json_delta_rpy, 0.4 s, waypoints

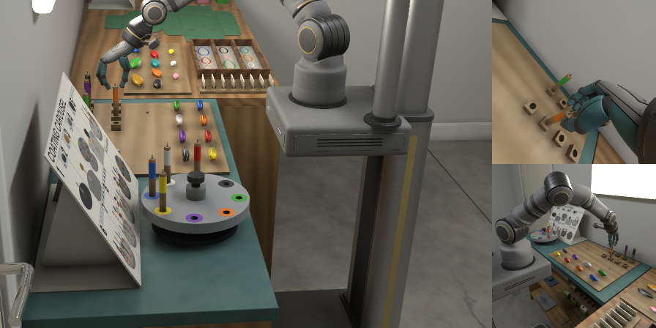R 570 -145 115, 0 0 -100, 99 11 0, 24, tips 12 21 104, 20 57 105, 5 58 105. Base. Camera 529 1759 785, -15 -89 -43, -99 14 5

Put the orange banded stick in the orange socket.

{"arm": {"position": {"x": -0.2, "y": -0.4, "z": -44.0}, "rotation": {"roll": -0.2, "pitch": -0.1, "yaw": 0.2}, "thumb": {"thumb_x": 0.1, "thumb_y": -0.9, "thumb_z": 0.0}, "index": {"index_x": 0.0, "index_y": 0.7, "index_z": -0.7}, "middle": {"middle_x": 0.0, "middle_y": 0.4, "middle_z": 0.0}}, "base": {"forward": 0.1, "left": 0.0, "turn_left": 0.0}}
